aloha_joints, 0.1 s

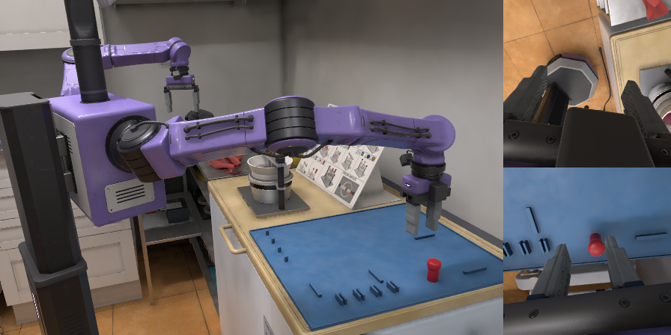R joints 116 55 40 56 91 91 -110, 561 -553 126, 0 0 -100, 96 -28 0, 44. L joints 158 60 32 99 82 112 -148, 469 381 292, 0 0 -100, 71 -70 0, 94. Torso joints 688. Base. Camera -233 -1010 567, 55 77 -32, 80 -60 -5
[2.756, 1.050, 0.551, 1.733, 1.427, 1.948, -2.579, 1.00, 2.026, 0.966, 0.698, 0.977, 1.595, 1.590, -1.919, 0.47, 0.688, 0.000, 0.000, 0.000]

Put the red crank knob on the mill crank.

[2.756, 1.050, 0.551, 1.733, 1.427, 1.948, -2.580, 1.00, 1.879, 0.947, 0.733, 0.817, 1.665, 1.531, -2.165, 0.47, 0.688, 0.000, 0.000, 0.000]
